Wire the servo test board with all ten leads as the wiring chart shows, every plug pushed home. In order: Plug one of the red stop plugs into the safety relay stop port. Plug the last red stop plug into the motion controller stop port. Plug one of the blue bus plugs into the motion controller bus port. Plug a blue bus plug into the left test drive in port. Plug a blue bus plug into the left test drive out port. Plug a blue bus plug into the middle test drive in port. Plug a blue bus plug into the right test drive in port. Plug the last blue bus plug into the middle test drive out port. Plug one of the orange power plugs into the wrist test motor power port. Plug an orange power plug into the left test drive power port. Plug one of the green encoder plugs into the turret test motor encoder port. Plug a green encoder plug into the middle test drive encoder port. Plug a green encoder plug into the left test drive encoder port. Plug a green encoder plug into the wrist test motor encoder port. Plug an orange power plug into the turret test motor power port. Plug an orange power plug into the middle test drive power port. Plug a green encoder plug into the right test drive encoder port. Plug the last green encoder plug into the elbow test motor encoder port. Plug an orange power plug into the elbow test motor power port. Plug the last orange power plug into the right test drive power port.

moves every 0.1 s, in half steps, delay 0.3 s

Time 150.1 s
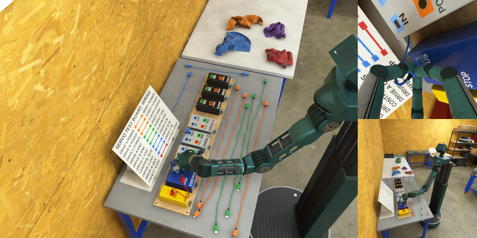C551 R478865464447582519511530405007t500485651i502501644m485509650e576828447

R498518501t498532476i481491483m536472463
R496522501t498532476i482491485m536472463
R496524501t498532476i482492485m536472463
R496526501t498532476i483492486m536472463
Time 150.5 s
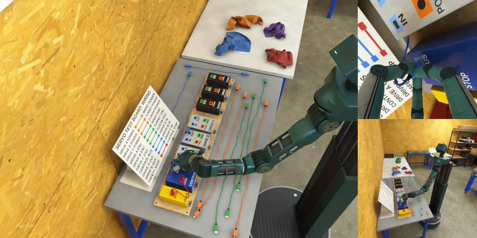C551 R479866464447582519511530405006t500485650i501501643m485509650e576828447

R496528501t498532476i483492487m536472463
R495528503t498532477i483492487m536472463
Rt500530479i479488481m537479467
hold
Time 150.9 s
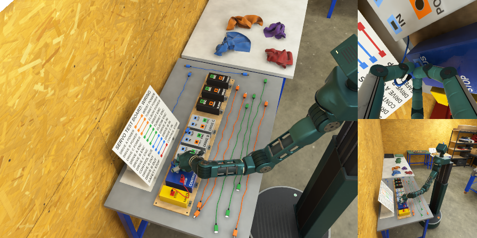C551 R478867464446582520511530405005t500485650i501500642m485509650e576828447

R494520500499500496500
hold
Rt500529480i480488482m536479469
R496514501t500515492i490494492m520489488
R498504499t500499500i499500500m501500500
